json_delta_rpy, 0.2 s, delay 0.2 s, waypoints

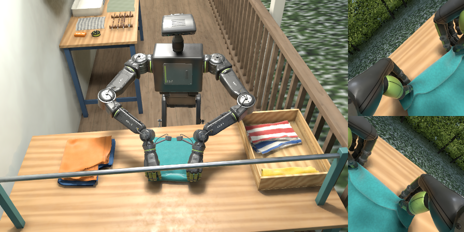R 615 -83 842, 13 10 -99, 97 18 15, 0, tips 18 34 125, 25 48 125, 3 45 124, -12 47 122, -28 49 110. L 613 75 841, 13 -11 -99, -97 18 -15, 0, tips 16 -33 125, 17 -50 125, 3 -47 125, -12 -47 121, -28 -49 110. Base. Camera 1587 90 2119, -75 -6 -66, -6 100 -3

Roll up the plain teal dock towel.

{"right": {"position": {"x": 0.0, "y": 0.0, "z": 8.0}, "rotation": {"roll": 0.0, "pitch": -8.5, "yaw": -0.6}, "thumb": {"thumb_x": -0.7, "thumb_y": 21.8, "thumb_z": -8.1}, "index": {"index_x": -5.7, "index_y": -12.7, "index_z": -5.9}, "middle": {"middle_x": 1.5, "middle_y": -3.5, "middle_z": -1.4}, "ring": {"ring_x": 0.0, "ring_y": 0.2, "ring_z": -0.1}, "little": {"little_x": 0.1, "little_y": 0.5, "little_z": 0.0}}, "left": {"position": {"x": 0.0, "y": 0.0, "z": 8.0}, "rotation": {"roll": 0.1, "pitch": -9.0, "yaw": 0.2}, "thumb": {"thumb_x": 1.9, "thumb_y": -23.4, "thumb_z": -8.9}, "index": {"index_x": 2.8, "index_y": 13.2, "index_z": -5.4}, "middle": {"middle_x": 1.2, "middle_y": 6.2, "middle_z": -3.4}, "ring": {"ring_x": -0.2, "ring_y": -0.6, "ring_z": 0.1}, "little": {"little_x": 0.1, "little_y": -0.5, "little_z": 0.0}}, "base": {"forward": -0.4, "left": -0.1, "turn_left": 0.0}}
